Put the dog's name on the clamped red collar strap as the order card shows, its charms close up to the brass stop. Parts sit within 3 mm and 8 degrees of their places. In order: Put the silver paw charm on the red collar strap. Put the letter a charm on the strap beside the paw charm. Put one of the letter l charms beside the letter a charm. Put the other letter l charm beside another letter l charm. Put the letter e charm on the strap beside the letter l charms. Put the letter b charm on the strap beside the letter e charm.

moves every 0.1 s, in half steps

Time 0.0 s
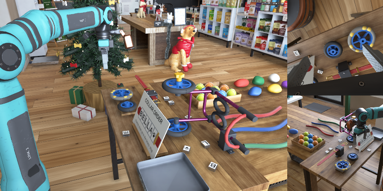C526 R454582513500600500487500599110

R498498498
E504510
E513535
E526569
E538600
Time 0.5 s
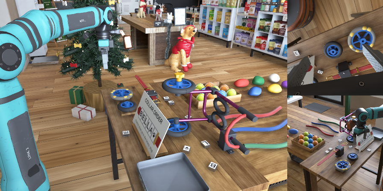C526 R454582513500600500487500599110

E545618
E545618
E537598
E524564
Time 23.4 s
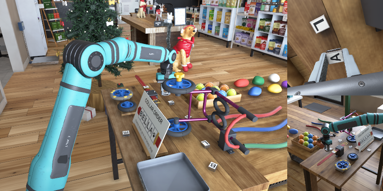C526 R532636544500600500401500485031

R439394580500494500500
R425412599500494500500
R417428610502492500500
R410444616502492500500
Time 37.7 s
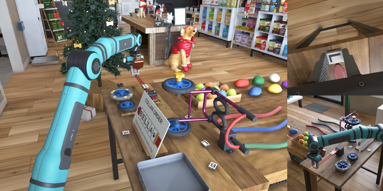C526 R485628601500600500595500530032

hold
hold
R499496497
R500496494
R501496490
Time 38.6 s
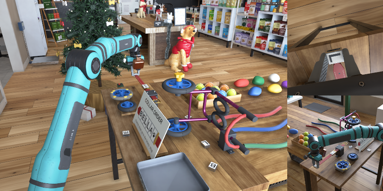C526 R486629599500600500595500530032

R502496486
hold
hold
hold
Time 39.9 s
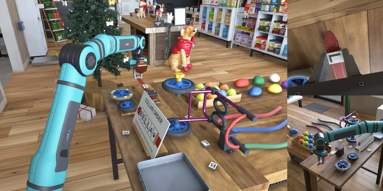C526 R492628582500600500595500530032

R532498393
R531498395
R529498402
R526498412
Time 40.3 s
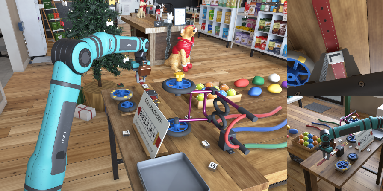C526 R496628566500600500595500530032

R521498427
R517498440
R512498456
R508498467
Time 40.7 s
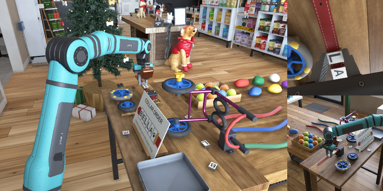C526 R499628557500600500595500530032

R505498477
R504498482
hold
hold
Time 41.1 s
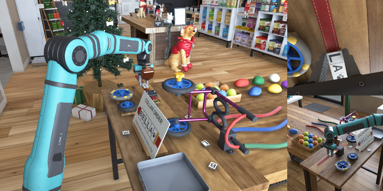C526 R500628555500600500595500530032

hold
R499496497
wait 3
R499496497500500500516
hold
hold
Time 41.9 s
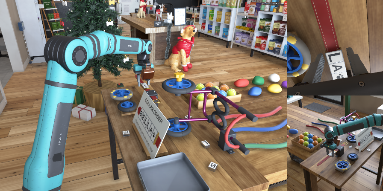C526 R500629555500600500595500530048

hold
hold
R499482497
R502462494
R510434480501504498500
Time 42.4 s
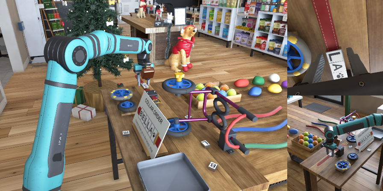C526 R500627555500600500595500530048

R524412464503508499500
R539398441503516497500
R554392424503522497493
R565394410503526497500
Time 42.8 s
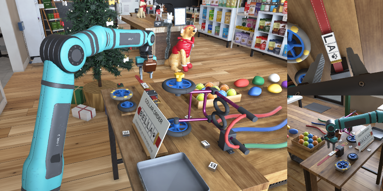C526 R505613548501600501597499524046

R570400402505528497500
R575408395505530497500
R578414390507532495500
R580422385507534495500
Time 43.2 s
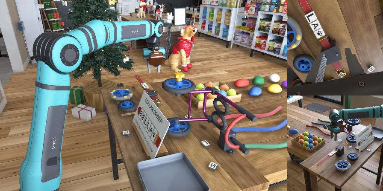C526 R516599533503600503600497508041

R581430383507534495500
R583436380506534496500
R584440378506534496500
R584444376508536498500
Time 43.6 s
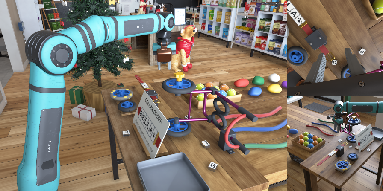C526 R529589515505600506599495490041

R585446376508536497500
R585448373508538497500
R585454372507538497500
R584460371509538496500
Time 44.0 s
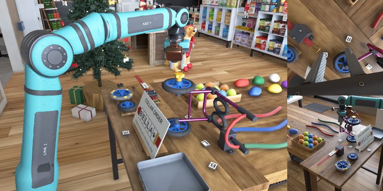C526 R542582497508599509596495471041

R582466369510538497500
R580474366511538496500
R578484364512540497500
R576498362512540497500
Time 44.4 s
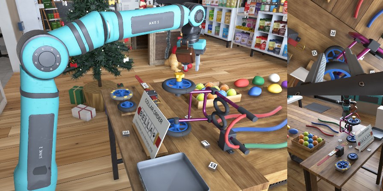C526 R555578477512598513588496452041

R570510360512542496500
R558530361514542496500
R546552363514542495500
R532574371515540496500
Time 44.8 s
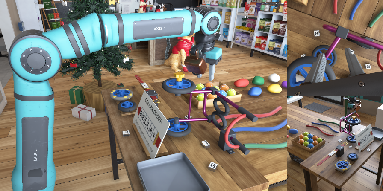C526 R565581456516597517575499434041

R521592381516538497500
R513610398516536496500
R508626415515534495500
R502636433515532495500
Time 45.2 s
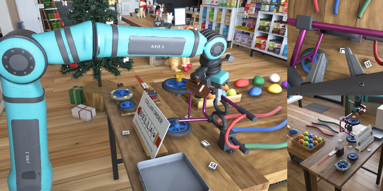C526 R568597440522595522561504421041

R494644449514530495500
R484646464513528495500
R473644475513526494500
R469634486512524496500
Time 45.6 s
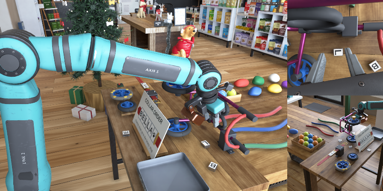C526 R567619433528593525548509413041

R469620494510520494500
R478598500506514497500
R488576505
R496546505503504499500
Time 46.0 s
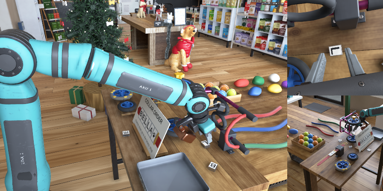C526 R564636433533591527541512409041

R498524504
hold
R498500499
hold
hold
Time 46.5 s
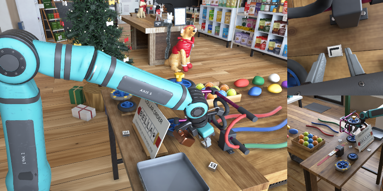C526 R564640433533590527540513409041

R501504503
R502510505500498500500
R506518507
R508522508
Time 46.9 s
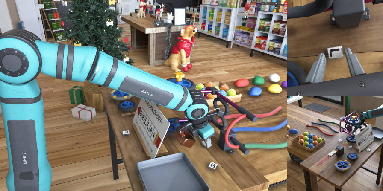C526 R564642434533590528541513410041

R506520507
R505516504
hold
hold
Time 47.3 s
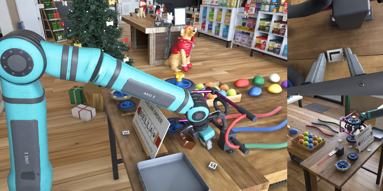C526 R565644435532590528541513410041

R500500500
R500498500500500500460
hold
hold
hold
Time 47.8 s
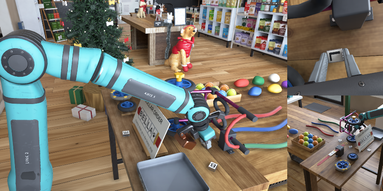C526 R565644435532591528541513410032

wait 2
R492476494500498500500
R487450490
R488412488499494502500
R495386491498490504500
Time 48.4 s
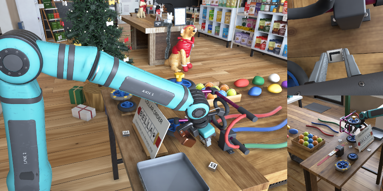C526 R564639434532591528542513410032

R505368498497486507500
R513358506496482509500
R514354516495480509500
R515352526495478509500
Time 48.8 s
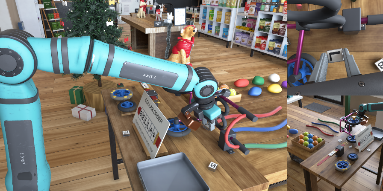C526 R565622434527592528547513413032

R511354541496476507500
R507358555496474507500
R499366573497472508500
R492374586497472508500
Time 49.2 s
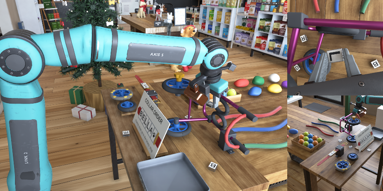C526 R567597441518594529559513420032

R484390603497470508500
R476402617498468506500
R467422627498468506500
R459438634499466504500
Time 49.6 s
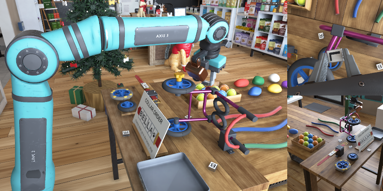C526 R565582458510595529570514430032

R450456640500466503500
R444472640500466503500
R437486640501468502500
R432496639501470502500
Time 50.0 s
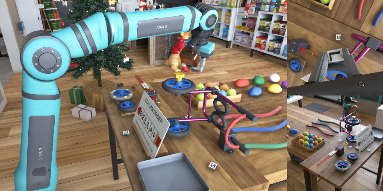C526 R557576479504596529581514443032

R428506638503470501500
R425512635503470501500
R424516632504470502500
R425520632504470503500
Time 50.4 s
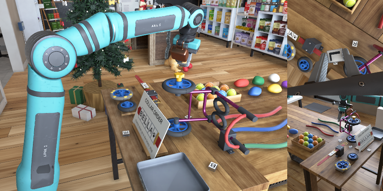C526 R546578500499595530589515457032

R424526632505470502500
R424528631504470500500
R421530629504472500500
R421532628506472498500
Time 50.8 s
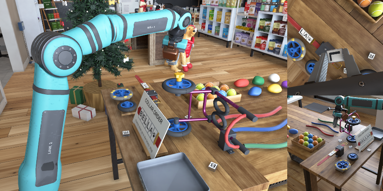C526 R535583521493595531595516472032

R422534630506472498500
R421534628506472499500
R423538627506472501500
R422540625506474501500
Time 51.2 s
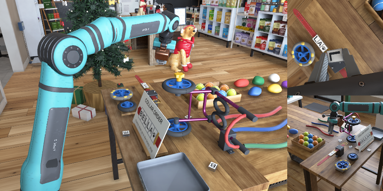C526 R523588541489594532598516486032

R422540626506474499500
R422540624508474499500
R420542626508472499500
R422546624508472500500
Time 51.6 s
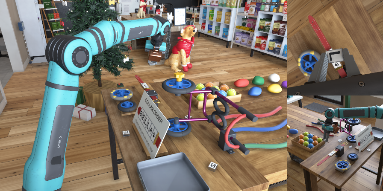C526 R513594558486593533599516499032

R421550621508472498500
R422554620508474498500
R422562618508474499500
R423566613508474499500
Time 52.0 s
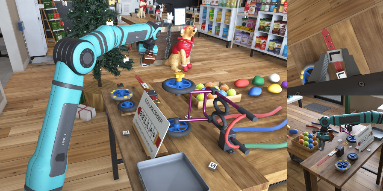C526 R500604579481592534598515515032

R428576608508474499500
R429580600508476500500
R439582586506478499500
R448578569506482500500
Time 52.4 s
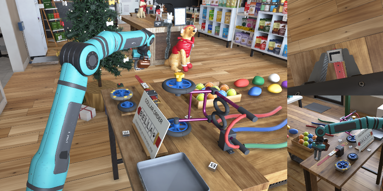C526 R490616595477591534595513528032

R466568544
R480554523
R491534507503498499500
hold
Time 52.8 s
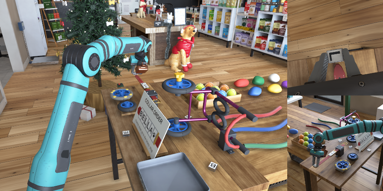C526 R485626601475590535593513533032

hold
hold
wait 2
R500496494
R500496489
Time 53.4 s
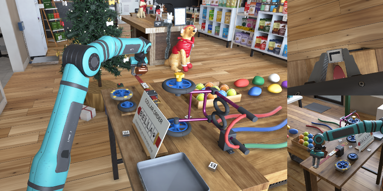C526 R485627601476590535593512534032

R501496485
R502496484
R504496482
R504496484
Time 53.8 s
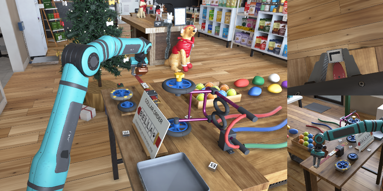C526 R486627599476590535593512534032

R503496486
hold
R499496496
hold
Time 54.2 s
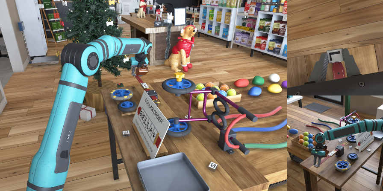C526 R486627598476590535593512534032

hold
R502496490
R503496480
R510496461
R515496448
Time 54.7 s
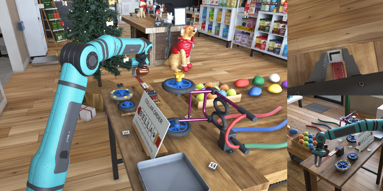C526 R487627595476590535593512534032

R520496435
R520496427
R522496423
R522496421
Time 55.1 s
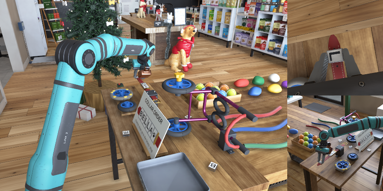C526 R491627584476590535593512534032

R522496421
R522498421
R523496421
R522496423
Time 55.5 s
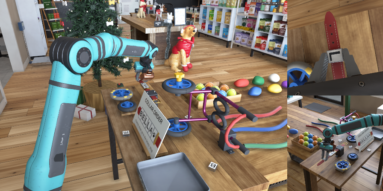C526 R494627572476590535593512534032

R518496432
R517498442
R512496455
R509496465
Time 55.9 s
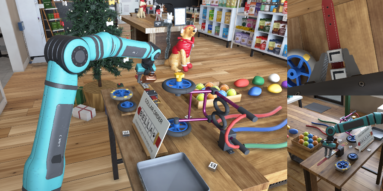C526 R497627565476590535593512534032

R507496475
R504496482
hold
hold
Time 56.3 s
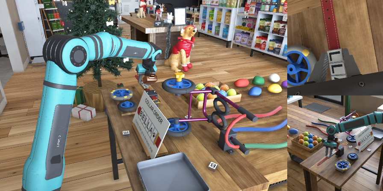C526 R498627562476590535593512534032

hold
R499496497500500500516
hold
hold
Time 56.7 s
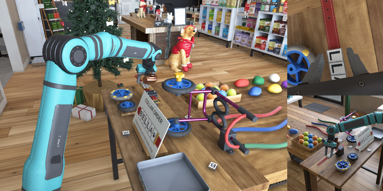C526 R498627562476590535593512534048

R499498497
R499494496
R502480490
R505460481
R505434462496500499500
R504416442494502498500
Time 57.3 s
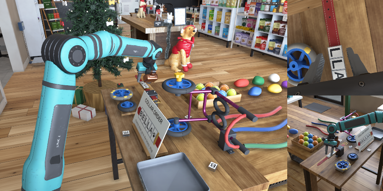C526 R499623559476591535593512534048

R494408417491502495500
R484410396489504494492
R469426377486506493500
R460446365484508492500
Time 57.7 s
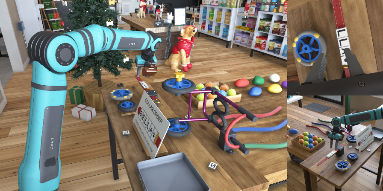C526 R497609546479593531594511531040

R453468358482508492500
R448480353482508490500
R447492352482508490500
R447500351482508491500
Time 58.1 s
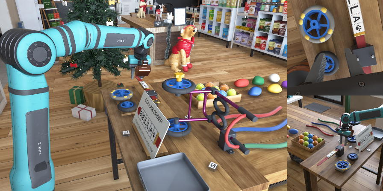C526 R490606524484596523596509526040

R450510351482508491500
R456520350482508491500
R461530350484506490500
R467540351484506490500
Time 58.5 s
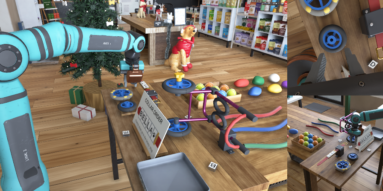C526 R483608502490598515597507521040

R473550353486506491500
R479556357486506491500
R486564358486504491500
R492568360485504493500
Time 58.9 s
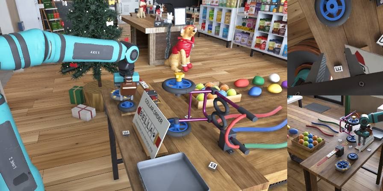C526 R480617480495600508598504518040

R498574367487504494500
R502578376489504494500
R503580399491502494500
R503580423493502495500
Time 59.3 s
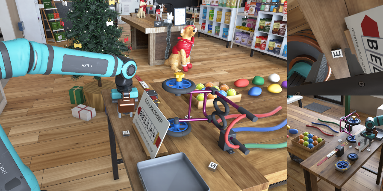C526 R480628461498600503599502516040

R502570452
R500558474
R500536488498500498500
R499518496498500498500
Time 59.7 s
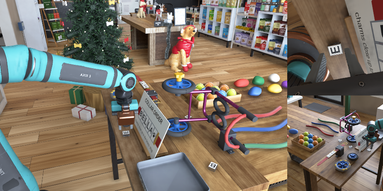C526 R480638455499600501599501515040

hold
hold
hold
R498508500
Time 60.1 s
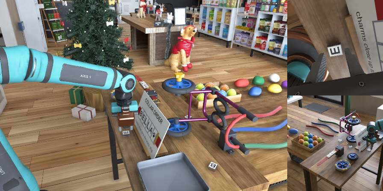C526 R480639455500600500599500515040

R498518500
R498528500
R498532500
R498530500
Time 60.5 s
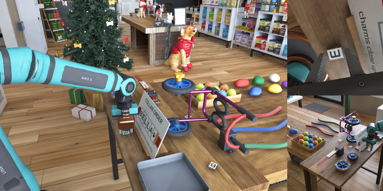C526 R480643455500600500599500515040

R498524500
hold
hold
hold
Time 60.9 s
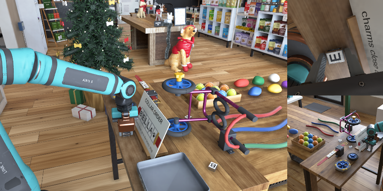C526 R480646455500600500599500515040

R500498500500500500460
hold
hold
R498498498
hold
